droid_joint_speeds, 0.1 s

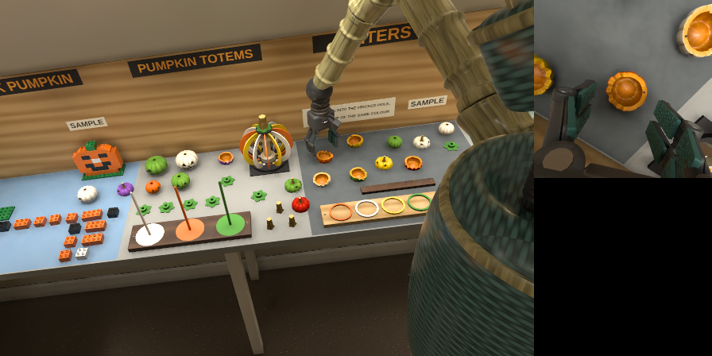R joints 131 33 -11 97 -26 -29 -155, 673 -576 56, 0 0 -100, 58 82 0, 77. Torso joints 689. Base. Camera 110 546 1054, 44 -60 -67, -86 -50 -12

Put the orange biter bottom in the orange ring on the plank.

[0.00, -0.03, -0.02, 0.09, -0.01, 0.09, 0.04, 0.31, -0.001, 0.000, 0.000, 0.00]
